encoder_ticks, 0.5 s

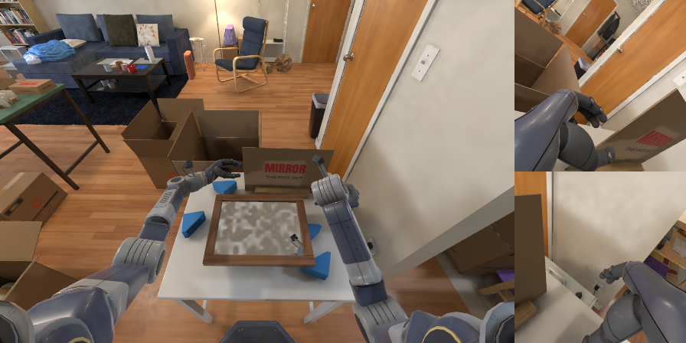R joints 27 23 -42 103 -24 -100 86, 515 -268 157, 32 5 -94, 28 -96 4, 96, tips 15 -12 123, 23 106 124, 6 106 125, -10 40 67, -22 39 60. L joints 15 46 -23 25 112 -60 -25, 669 80 140, -4 -99 -14, -100 4 0, 36, tips 15 -21 124, 24 -72 125, 7 -72 125, -10 -40 66, -21 -39 60. Torso joints 605. Base. Head 0 46. Camera 114 0 707, 70 0 -72, 0 -100 0
2361,2307,1571,3215,1773,915,3030,96,15,-12,123,23,106,124,6,106,125,-10,40,67,-22,39,60,2222,2573,1786,2332,3319,1366,1767,36,15,-21,124,24,-72,125,7,-72,125,-10,-40,66,-21,-39,60,605,0,0,2048,2048,2569

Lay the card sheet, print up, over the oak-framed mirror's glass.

2361,2307,1571,3215,1774,915,3030,96,15,-12,123,23,106,124,5,106,125,-10,40,66,-21,39,60,2185,2551,1796,2360,3320,1406,1765,24,15,-28,125,24,-69,125,6,-67,125,-10,-41,66,-21,-39,60,605,0,0,2048,2048,2569
